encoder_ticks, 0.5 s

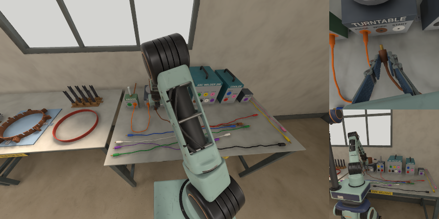R joints -28 39 -16 104 26 15 -16, 614 157 871, 40 7 -91, 18 -98 0, 20. Torso joints 344. Base. Head -4 46. Camera 0 130 1481, 69 -5 -72, -7 -100 0
1727,2491,1870,3233,2344,2221,1866,20,344,0,0,2048,2002,2571

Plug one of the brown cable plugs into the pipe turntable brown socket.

1632,2605,1763,3125,2382,2255,2015,0,344,0,0,2048,2003,2570
